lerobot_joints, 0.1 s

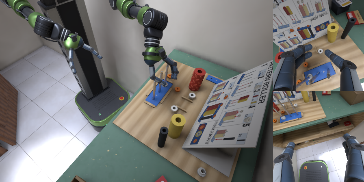R joints -2 -41 129 50 -55 57, 359 -145 179, 70 0 -71, 1 -100 0, 126, tips 0 -75 146, 12 74 147, -12 74 147. L joints -14 21 80 30 -67 67, 719 35 208, 71 4 -71, -21 -94 -27, 33, tips 0 25 146, 12 -25 147, -12 -25 147. Torso joints 802. Base. Camera 967 -347 687, -48 40 -78, 67 74 -4
{"right_j1.pos": -2.4, "right_j2.pos": -41.4, "right_j3.pos": 129.5, "right_j4.pos": 49.7, "right_j5.pos": -54.6, "right_j6.pos": 57.2, "right_grip.pos": 100, "right_thumb_x.pos": 0.0, "right_thumb_y.pos": -74.9, "right_thumb_z.pos": 145.6, "right_index_x.pos": 11.5, "right_index_y.pos": 73.7, "right_index_z.pos": 146.7, "right_middle_x.pos": -11.5, "right_middle_y.pos": 73.6, "right_middle_z.pos": 146.7, "left_j1.pos": -14.4, "left_j2.pos": 20.6, "left_j3.pos": 80.4, "left_j4.pos": 29.7, "left_j5.pos": -67.1, "left_j6.pos": 67.1, "left_grip.pos": 26, "left_thumb_x.pos": 0.0, "left_thumb_y.pos": 25.3, "left_thumb_z.pos": 145.6, "left_index_x.pos": 11.5, "left_index_y.pos": -24.5, "left_index_z.pos": 146.7, "left_middle_x.pos": -11.5, "left_middle_y.pos": -24.5, "left_middle_z.pos": 147.0, "t1.pos": 801.7, "forward.pos": 0.0, "left.pos": 0.0, "turn_left.pos": 0.0}

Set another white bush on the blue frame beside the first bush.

{"right_j1.pos": -2.3, "right_j2.pos": -41.5, "right_j3.pos": 129.5, "right_j4.pos": 49.9, "right_j5.pos": -54.6, "right_j6.pos": 57.1, "right_grip.pos": 100, "right_thumb_x.pos": 0.0, "right_thumb_y.pos": -74.8, "right_thumb_z.pos": 145.6, "right_index_x.pos": 11.5, "right_index_y.pos": 73.6, "right_index_z.pos": 146.8, "right_middle_x.pos": -11.5, "right_middle_y.pos": 73.6, "right_middle_z.pos": 146.8, "left_j1.pos": -15.1, "left_j2.pos": 23.5, "left_j3.pos": 68.3, "left_j4.pos": 32.0, "left_j5.pos": -58.7, "left_j6.pos": 62.1, "left_grip.pos": 26, "left_thumb_x.pos": 0.0, "left_thumb_y.pos": 25.1, "left_thumb_z.pos": 145.6, "left_index_x.pos": 11.5, "left_index_y.pos": -24.6, "left_index_z.pos": 146.6, "left_middle_x.pos": -11.5, "left_middle_y.pos": -24.6, "left_middle_z.pos": 147.0, "t1.pos": 801.7, "forward.pos": 0.0, "left.pos": 0.0, "turn_left.pos": 0.0}
